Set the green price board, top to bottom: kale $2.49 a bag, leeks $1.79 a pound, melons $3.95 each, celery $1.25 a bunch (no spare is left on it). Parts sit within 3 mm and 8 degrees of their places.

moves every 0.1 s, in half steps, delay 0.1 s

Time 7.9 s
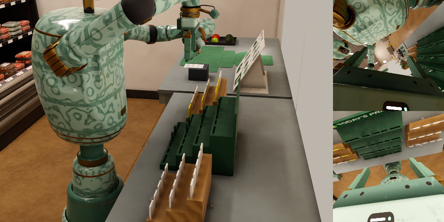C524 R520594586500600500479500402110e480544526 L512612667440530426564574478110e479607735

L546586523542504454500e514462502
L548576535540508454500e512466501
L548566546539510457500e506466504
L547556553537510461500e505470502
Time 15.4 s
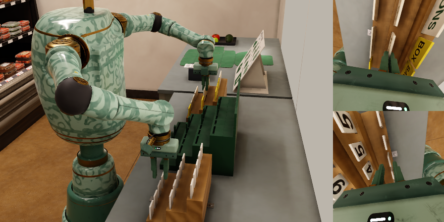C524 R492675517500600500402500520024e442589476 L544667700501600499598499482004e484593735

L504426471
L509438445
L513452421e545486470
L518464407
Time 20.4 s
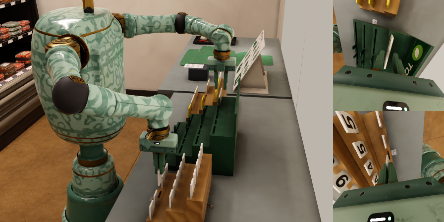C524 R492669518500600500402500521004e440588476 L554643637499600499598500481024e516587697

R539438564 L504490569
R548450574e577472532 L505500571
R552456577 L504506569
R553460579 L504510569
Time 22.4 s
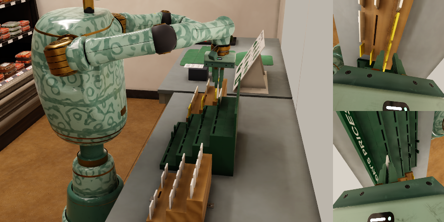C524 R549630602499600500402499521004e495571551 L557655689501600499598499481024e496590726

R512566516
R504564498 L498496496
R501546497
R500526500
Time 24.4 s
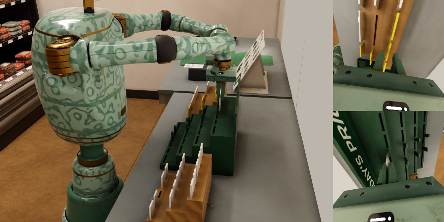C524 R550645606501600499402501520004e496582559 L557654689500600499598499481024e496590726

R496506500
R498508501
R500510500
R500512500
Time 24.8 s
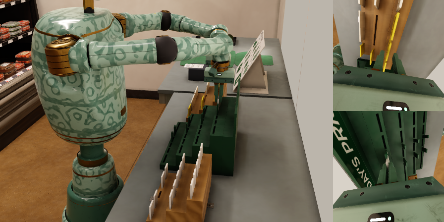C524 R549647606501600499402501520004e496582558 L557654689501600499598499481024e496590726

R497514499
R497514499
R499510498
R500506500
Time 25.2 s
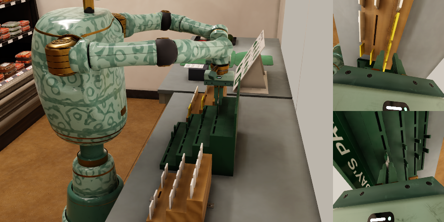C524 R549650606501600499402501520004e496584558 L557654689501600499598499481024e496590726

hold
hold
R497500499500500500520
hold
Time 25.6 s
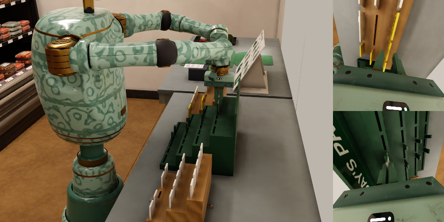C524 R549651606501600499402501520004e496585559 L557654689501600499598499481024e496590726

hold
R500498500
hold
R498494501
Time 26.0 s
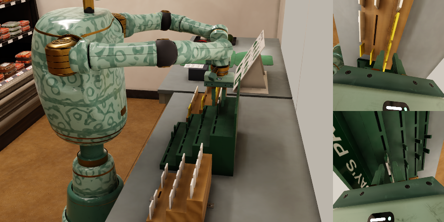C524 R549651606501600499402501520024e496585559 L557654689501600499598499481024e496590726

R497486499
R499472498
R497460495
R486456476
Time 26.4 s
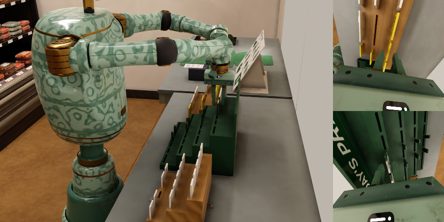C524 R549648606501600499402501520024e496583558 L557654689501600499598499481024e496590726

R475460452
R463480427
R456500410e488496386
R453514405e479502386
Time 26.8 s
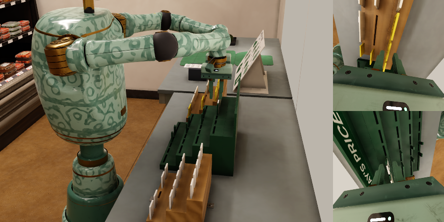C524 R544641597501600499402501520024e496576544 L557654689501600499598499481024e496590726

R453520405e472502394
R451524406e466508399
R451528406
R451528406
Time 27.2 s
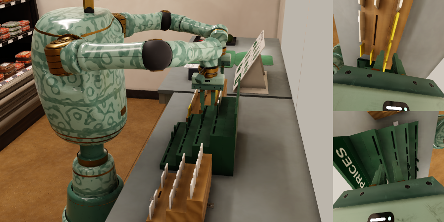C524 R534645577501600500402501520024e490577521 L557654689500600499598499481024e496589726

R451528406
R451528406
R454528407
R455528409
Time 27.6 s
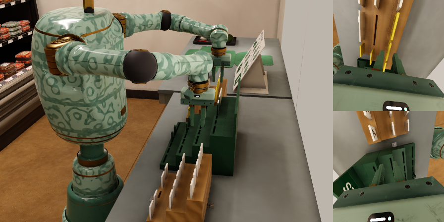C524 R524651557500600500402500520024e479579502 L557654689500600499598499481024e496589726

R453530409
R455532413
R458534420
R468534438
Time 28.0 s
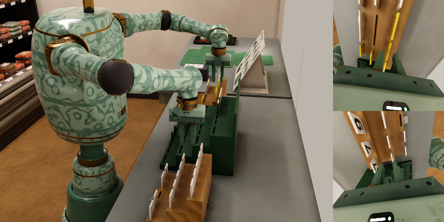C524 R514658537500600500402500520024e465582488 L557654689501600499598499481024e496589726

R478534457
R488526479
R497518493
R500508500
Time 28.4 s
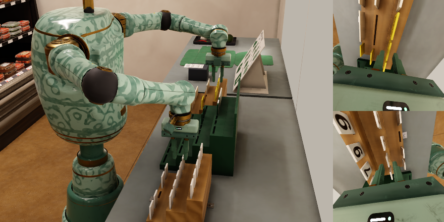C524 R509665527500600500402500520024e457585483 L557654689501600499598499481024e496589726

hold
hold
hold
hold
R502514499500502500500
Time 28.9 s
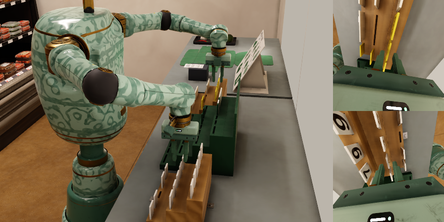C524 R509666527500600500402500520024e458586483 L557654689501600499598499481024e496589726

R502530499
R500536500
R501532502
R501520502
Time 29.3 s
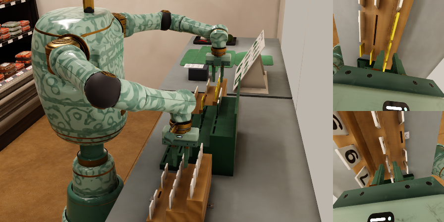C524 R509672527499600500402499521024e459588484 L557654689501600499598499481024e496589726

hold
R497500499
R497500499500500500476
hold
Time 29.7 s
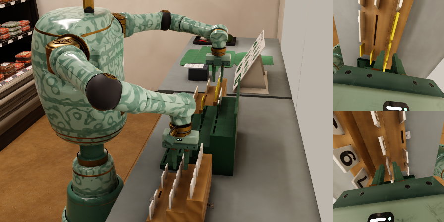C524 R509674527499600500402500521024e459590484 L557654689501600499598499481024e496589726

hold
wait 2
R500496500
R500490500
R500480500
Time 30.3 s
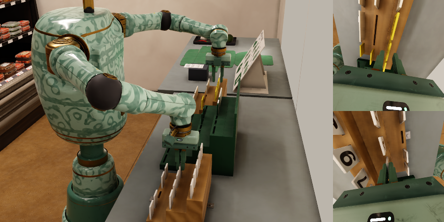C524 R509674527499600500402499521004e459590484 L557654689501600499598499481024e496589726

R498470501
R498456501
R501444502
R505432511
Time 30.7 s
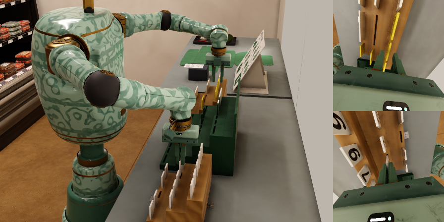C524 R509667527500600500402500521004e458587484 L557654689501600499598499481024e496589726

R514428524
R527438547
R538454566
R543468577
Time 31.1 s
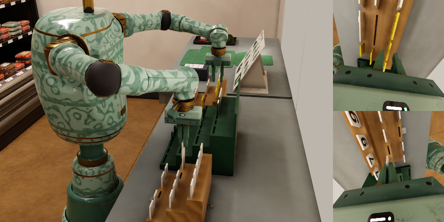C524 R512653533499600500402500521004e461580486 L557654689501600499598499481024e496589726

R545474581
R545480581
R545482581501500497500
R546484580
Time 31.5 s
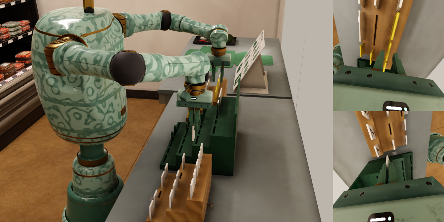C524 R522647550499600499402499521004e475578498 L557654689501600499598499481024e496589726

R546486580
R545486581
R545486581
R545488581
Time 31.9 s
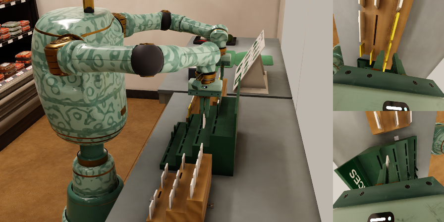C524 R533644567500600499402500521004e486577514 L557654689501600499598499481024e496589726

R545492581
R545496576
R540500570
R528510551
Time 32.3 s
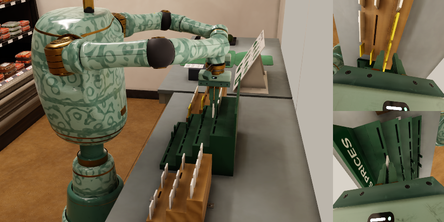C524 R543642585500600499402500521004e494577533 L557654689501600499598499481024e496589726

R518518529
R510516511
R503510501
hold
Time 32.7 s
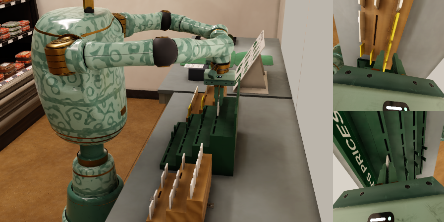C524 R547645592501600499402501521004e496580543 L557654689501600499598499481024e496589726

R497502499
hold
hold
R499498498
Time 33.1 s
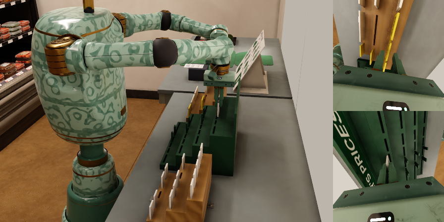C524 R547646592501600499402501521004e496580543 L557654689501600499598499481024e496589726

hold
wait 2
R494502501500498500500 L500510500
R491506500 L499522498501498502500
R494508501501500502500 L499528498
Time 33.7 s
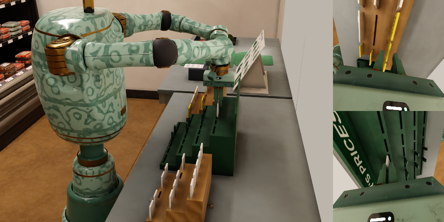C524 R547646592501600499402501520004e496580542 L557656689500600499598500481024e496590726

R496508502 L499530498
R498510501 L497524499
R500512500 L498514501
R499512498 L500506500
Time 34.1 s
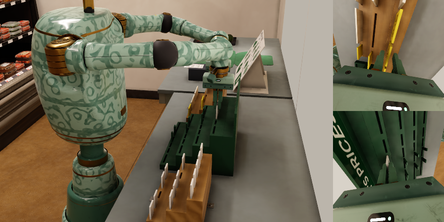C524 R546648592500600500402500520004e496581542 L557662689500600499598500482024e497592725

R497514499 L500502500500500500476
R498512501
R500506500
hold
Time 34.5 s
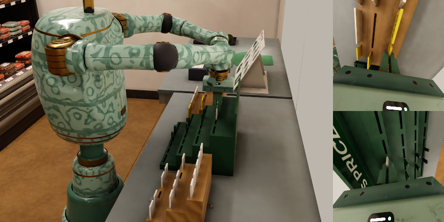C524 R546651593500600500402500520004e496583542 L557662689499600499598500482004e497593725

hold
hold
R497500499500500500520 L499494498
R497498499 L499490498
R500494500 L500480500
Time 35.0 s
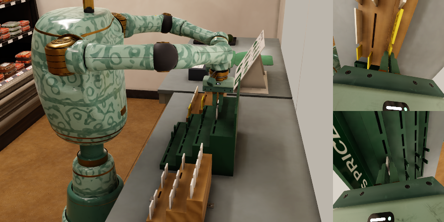C524 R546651592500600500402500520023e496583542 L557662689499600499598500482004e497592725

R500486500 L498470501
R496472497 L498456501
R496460491 L499444498
R492458473 L497428495
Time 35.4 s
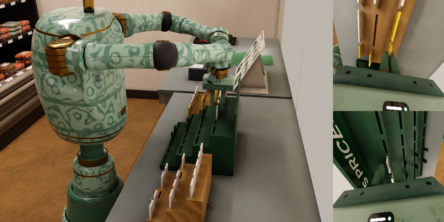C524 R546648592500600500402500520024e496581542 L557656689500600499598500482004e496590726

R485462454 L497420484
R482472442 L493430452
R481484436 L490448418
R480494434 L489468401
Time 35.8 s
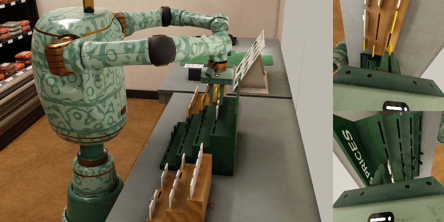C524 R543640584500600500402500520024e494576532 L557641684500600499598500482004e497584725

R480498434 L488480395
R480502434 L486486396
R480506434 L486490396499500498500
R478508435 L488492395
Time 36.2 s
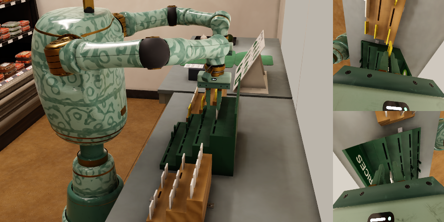C524 R539640570500600500402500520024e489574519 L554635662499600500598501482004e506582715

R478508435 L487494393
R480508434 L485494394
R480508434 L486494396
R478508435 L486494396
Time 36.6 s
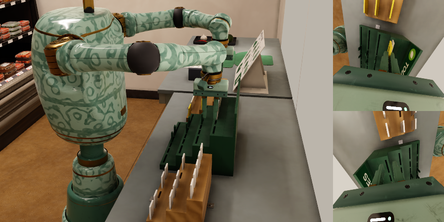C524 R535642555500600500402500520024e482575507 L551634639499600500598501482004e514582700

R478508435 L486494396e526506415
R481510436 L486492396
R481510436 L488494395
R481508436 L488492395499502498500
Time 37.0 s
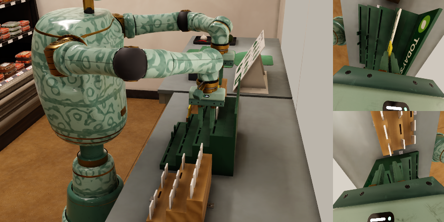C524 R530644541500600500402500520024e475576497 L549633616499600500598501482004e520582682

R478510435 L486494396
R478512435 L486496396
R479514437 L486502396
R479514437 L487510398
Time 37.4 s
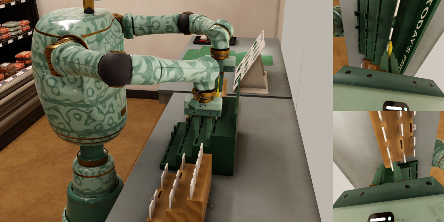C524 R526646527500600500402500520024e466577490 L546632593499600500598501481004e520581660

R480518439 L489518401
R483522446 L491532416
R487526458 L492544435
R492522477 L496546464
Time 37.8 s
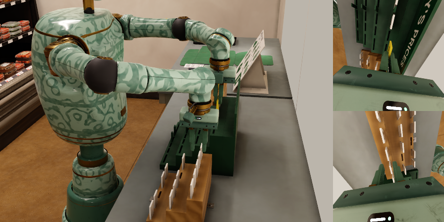C524 R522651514499600500402499520024e459579484 L543636572499600500598501481004e514583638

R497516495 L500540487
L501528497
R501502502 L500514500
hold
